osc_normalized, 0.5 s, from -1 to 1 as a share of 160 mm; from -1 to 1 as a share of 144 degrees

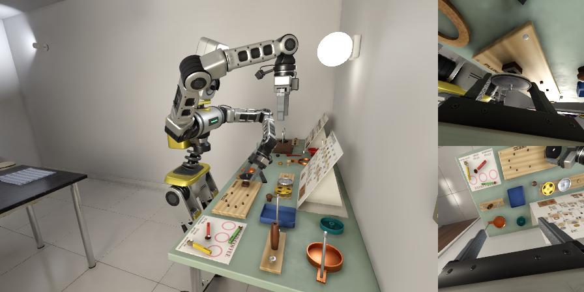R 467 -227 1221, 0 0 -100, 0 100 0, 110. L 271 45 868, -44 -46 -77, 71 -71 1, 80. Base. Camera 549 -974 1314, -38 89 -26, 92 38 -5

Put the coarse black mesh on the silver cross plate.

[0.000, 0.000, 0.000, 0.000, 0.000, 0.000, -1.00, -0.040, -0.043, -0.085, -0.009, 0.004, 0.001, -0.27, 0.000, 0.000, 0.000]
